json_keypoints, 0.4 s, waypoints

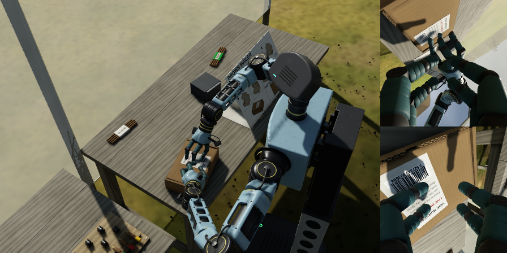R 431 36 111, 14 57 -81, 20 78 59, 40, tips 18 -28 131, 19 28 131, -19 28 131, -19 -28 131. L 374 142 192, 38 -81 -45, 81 5 59, 13, tips 18 15 131, 19 -15 131, -19 -14 131, -19 14 131. Base. Camera -90 956 1495, 33 -58 -75, -90 -44 -6
{"right": {"points": [413.6, -31.7, 208.4, 424.9, 12.9, 93.6, 437.1, 59.9, 128.7], "thumb": [18.5, -28.1, 130.8], "index": [18.6, 28.0, 131.1], "middle": [-18.6, 27.8, 131.4], "ring": [-18.6, -27.8, 131.0]}, "left": {"points": [328.7, 239.1, 246.2, 387.7, 143.1, 201.9, 361.2, 141.4, 182.4], "thumb": [18.4, 14.6, 130.9], "index": [18.6, -14.6, 131.4], "middle": [-18.6, -14.5, 131.0], "ring": [-18.6, 14.0, 131.1]}, "base": [0.0, 0.0, 0.000]}

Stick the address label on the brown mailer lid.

{"right": {"points": [400.1, -32.9, 193.6, 411.2, 11.7, 78.7, 423.5, 59.0, 114.2], "thumb": [18.5, -27.6, 131.4], "index": [18.6, 28.4, 131.1], "middle": [-18.6, 28.2, 131.4], "ring": [-18.6, -28.0, 130.7]}, "left": {"points": [328.0, 239.0, 246.4, 387.7, 143.1, 202.5, 360.1, 141.3, 182.2], "thumb": [18.3, 15.0, 130.9], "index": [18.6, -15.4, 131.2], "middle": [-18.6, -14.1, 131.2], "ring": [-18.6, 12.7, 130.3]}, "base": [-0.2, 0.2, 0.000]}
